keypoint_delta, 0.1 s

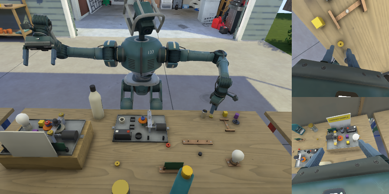R -489 335 683, 7 69 -72, -100 0 -9, 110. L 446 678 751, -2 100 0, -70 -2 -71, 39. Base. Camera 743, 1 61 79, 100 -2 0

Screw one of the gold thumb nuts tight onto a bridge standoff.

L499505500501500499501500499 B500500500
